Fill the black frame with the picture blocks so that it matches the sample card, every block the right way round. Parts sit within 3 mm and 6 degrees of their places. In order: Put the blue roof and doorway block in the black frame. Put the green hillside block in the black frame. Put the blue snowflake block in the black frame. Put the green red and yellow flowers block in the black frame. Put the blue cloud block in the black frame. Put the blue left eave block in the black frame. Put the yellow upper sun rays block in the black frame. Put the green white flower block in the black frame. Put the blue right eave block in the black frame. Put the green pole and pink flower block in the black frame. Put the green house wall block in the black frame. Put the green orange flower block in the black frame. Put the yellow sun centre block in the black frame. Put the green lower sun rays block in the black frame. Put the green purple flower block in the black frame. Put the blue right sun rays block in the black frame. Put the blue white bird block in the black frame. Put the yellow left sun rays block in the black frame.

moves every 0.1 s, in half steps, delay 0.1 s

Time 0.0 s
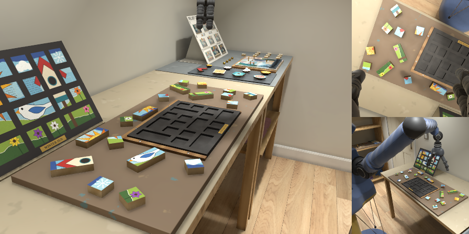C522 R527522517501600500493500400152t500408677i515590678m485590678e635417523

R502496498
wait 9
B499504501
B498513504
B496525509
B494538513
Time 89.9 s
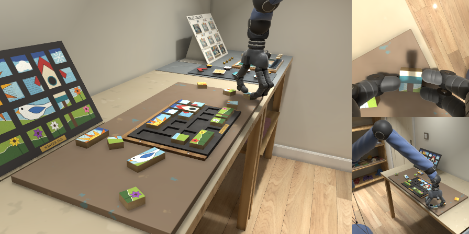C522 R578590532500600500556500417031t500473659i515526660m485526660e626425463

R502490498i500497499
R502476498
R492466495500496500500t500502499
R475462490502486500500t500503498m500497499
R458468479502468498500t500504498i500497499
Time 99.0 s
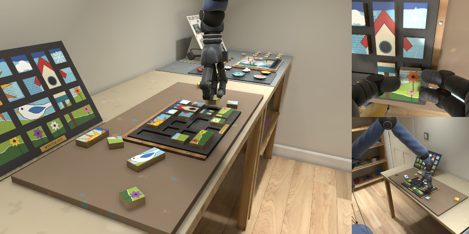C522 R536580490506599485544511589029t500473658i515525660m485525660e598415453

hold
hold
R504512496502498500500
R504526496506498500500
R504526496
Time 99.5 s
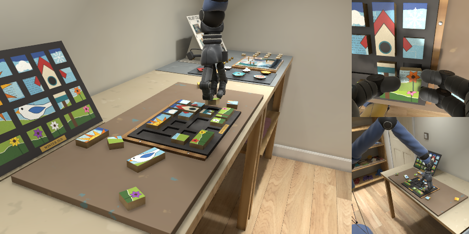C522 R536583490507599485543510590029t500473658i515525660m485525660e597417454

R502514500
R500504502
R500500504502500502500
R504500500509500511500
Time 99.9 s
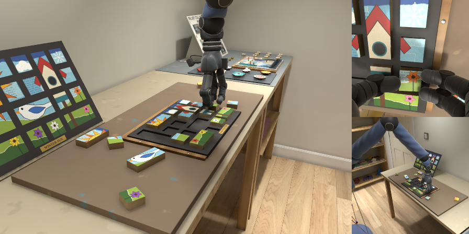C522 R536586491507599487543509590029t500473658i515525660m485525660e596418454

R506502496516500519500
R505502492521500512500
R503504492522500498500
R499502492516500495500
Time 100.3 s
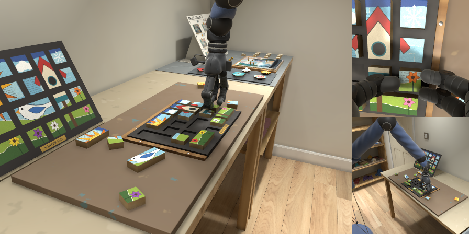C522 R536587490499600499542502591029t500473659i515525660m485525660e599415453

R500500496
Rt500504499i500495498m500496499
hold
hold
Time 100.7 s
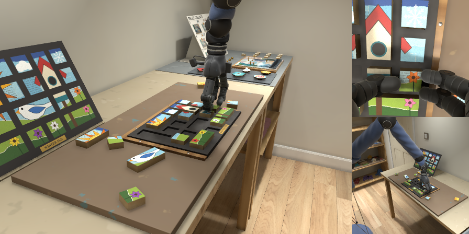C522 R536587490501600503542497591029t500474658i515525660m485525660e599414452

hold
Rt500502499i500497498m500498499
R502498498t500501500i500499500m500499500
R502496498t500498500i500501500m500501500
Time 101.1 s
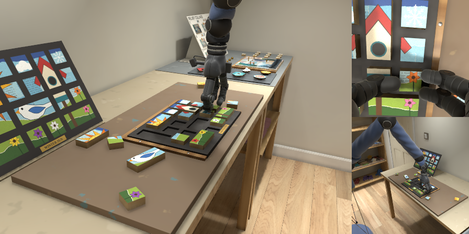C522 R536587490501600503542497591029t500474658i515525660m485525660e599414452

R502492498t500497500i500503500m500503500
R502482496t500496500i500504500m500504500
R502472500m500504500
R501476516500506500500
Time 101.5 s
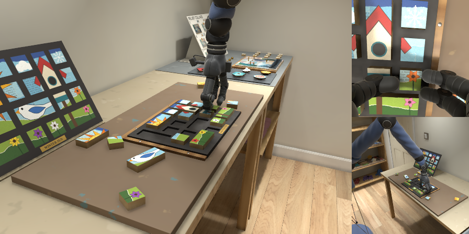C522 R536586490501600503542497591034t500471658i515528660m485528661e599413452

R501484538500516500500
R500492570500530500500t500499501
R498494600500542502500
R497496619500550502500
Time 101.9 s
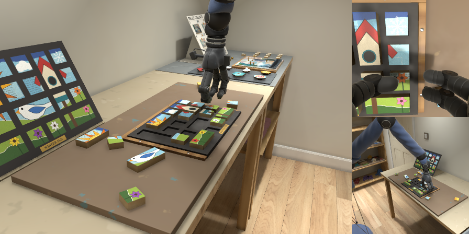C522 R536583498501600503552497585038t500469658i515529660m485530661e600414453

R498494629500552502500
R498494631500554502500
R496496631500554502500
R498498629500554502500
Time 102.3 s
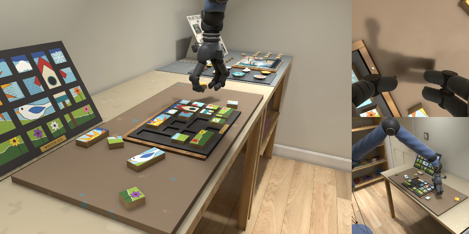C522 R535582525501600501580499560038t500469659i515529660m485530661e601426461

R498502631500554502500
R498506623502552500500
R499510612502546500500e461610539
R499514584502534500500e468600531
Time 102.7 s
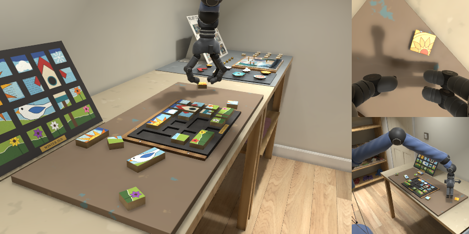C522 R534584555501600499598500520038t500469659i515529660m485530661e595448471

R502518554502524502500
R502518524
R502514504
R502508496502500500500
